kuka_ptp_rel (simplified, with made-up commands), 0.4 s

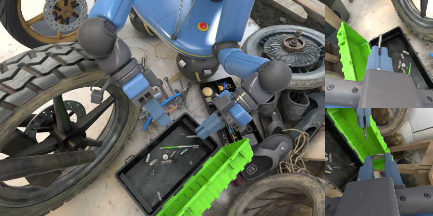R joints -41 70 34 45 -73 -126, 560 402 491, -11 79 -60, 29 60 74, 24. L joints 53 14 123 46 -97 -69, 484 486 415, 82 -9 -56, -40 -80 -44, 4. Torso joints 15. Camera 689 510 949, -29 -26 -92, -75 66 6

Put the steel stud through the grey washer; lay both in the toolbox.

R: PTP_REL {A1 -3.69, A2 -2.75, A3 3.70, A4 -1.93, A5 1.78, A6 3.43}
R: GRIP(0.4)
L: PTP_REL {A1 4.31, A2 3.72, A3 4.20, A4 8.48, A5 -6.54, A6 -1.52}
L: GRIP(0.0)
